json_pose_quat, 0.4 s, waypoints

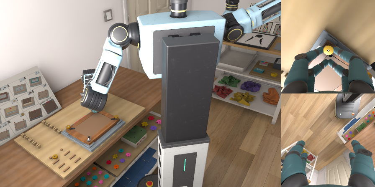R 341 -370 425, 0 0 -100, 0 100 0, 112, tips 19 -66 131, 19 66 131, -19 66 131, -19 -66 131. L 263 404 74, 0 0 -100, -15 -99 0, 18, tips 19 18 130, 19 -16 131, -19 -5 130, -19 5 130. Base. Camera -881 272 904, 83 -10 -55, -14 -99 -4
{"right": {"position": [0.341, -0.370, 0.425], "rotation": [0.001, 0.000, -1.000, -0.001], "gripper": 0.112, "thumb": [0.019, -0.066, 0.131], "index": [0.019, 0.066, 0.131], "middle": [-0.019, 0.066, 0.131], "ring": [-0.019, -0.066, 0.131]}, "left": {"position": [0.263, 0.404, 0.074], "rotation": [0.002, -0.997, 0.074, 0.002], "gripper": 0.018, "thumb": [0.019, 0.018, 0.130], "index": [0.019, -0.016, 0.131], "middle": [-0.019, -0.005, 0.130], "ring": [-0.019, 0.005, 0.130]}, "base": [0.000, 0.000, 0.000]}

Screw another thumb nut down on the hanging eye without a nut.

{"right": {"position": [0.341, -0.369, 0.425]}, "left": {"position": [0.275, 0.419, 0.074], "rotation": [-0.002, -0.829, 0.559, 0.001], "gripper": 0.003, "thumb": [0.019, 0.002, 0.124], "index": [0.019, 0.009, 0.119], "middle": [-0.019, 0.017, 0.117], "ring": [-0.019, -0.015, 0.117]}}
